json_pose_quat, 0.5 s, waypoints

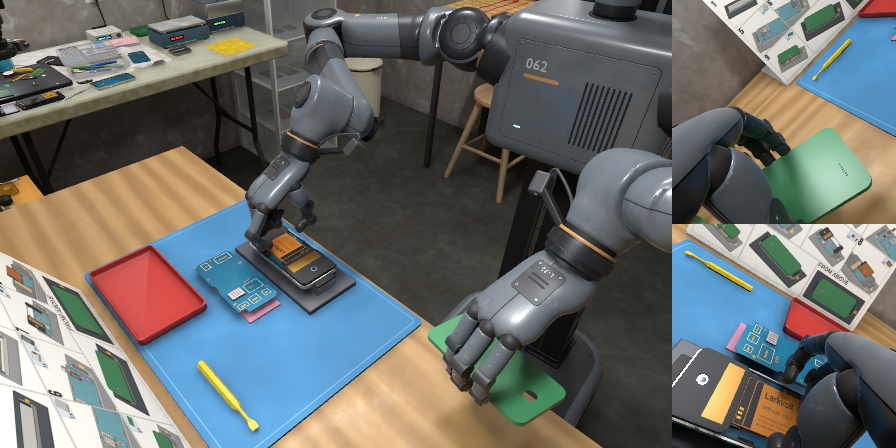R 535 -257 850, 0 9 -100, 97 -24 -2, 30, tips 17 15 108, 27 78 109, 6 44 75, -13 40 67. L 566 119 909, 0 -1 -100, -95 31 0, 67, tips 17 -6 124, 27 -90 125, 6 -90 124, -16 -90 121. Camera 933 226 1355, -58 -54 -61, -67 74 -1
{"right": {"position": [0.535, -0.257, 0.850], "rotation": [0.036, -0.787, -0.615, -0.027], "gripper": 0.030, "thumb": [0.017, 0.015, 0.108], "index": [0.027, 0.078, 0.109], "middle": [0.006, 0.044, 0.075], "ring": [-0.013, 0.040, 0.067]}, "left": {"position": [0.566, 0.119, 0.909], "rotation": [0.002, 0.586, -0.811, 0.004], "gripper": 0.067, "thumb": [0.017, -0.006, 0.124], "index": [0.027, -0.090, 0.125], "middle": [0.006, -0.090, 0.124], "ring": [-0.016, -0.090, 0.121]}}

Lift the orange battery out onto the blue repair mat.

{"right": {"rotation": [0.036, -0.787, -0.616, -0.027], "thumb": [0.017, 0.014, 0.108], "index": [0.027, 0.078, 0.110], "ring": [-0.013, 0.041, 0.066]}, "left": {"position": [0.570, 0.164, 0.911], "rotation": [0.001, 0.574, -0.819, -0.004], "gripper": 0.052, "thumb": [0.017, -0.020, 0.123], "index": [0.027, -0.083, 0.126], "middle": [0.006, -0.086, 0.124], "ring": [-0.016, -0.088, 0.121]}}
